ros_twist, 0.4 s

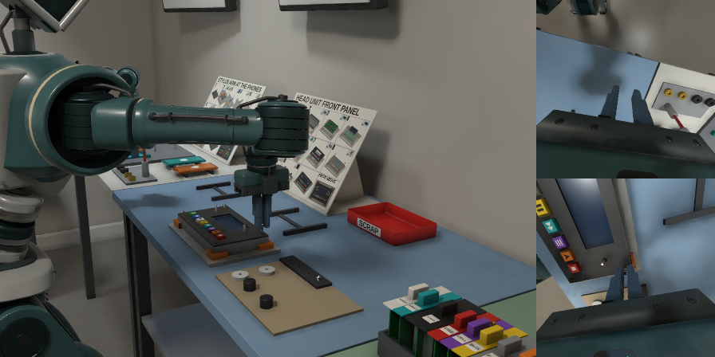R 430 -196 68, 0 0 -100, 98 -20 0, 8. L 401 353 130, -1 0 -100, 19 98 0, 23. Base. Camera -311 -1129 507, 61 75 -27, 78 -63 0

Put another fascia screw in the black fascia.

right_twist: {linear: {x: 0.000, y: -0.002, z: -0.010}, angular: {x: 0.00, y: 0.00, z: 0.00}}
right_gripper: {position: 0.000}
left_twist: {linear: {x: 0.000, y: 0.000, z: 0.000}, angular: {x: 0.00, y: 0.00, z: 0.00}}
left_gripper: {position: 0.023}
cmd_vel: {linear: {x: 0.000, y: 0.000}, angular: {z: 0.000}}
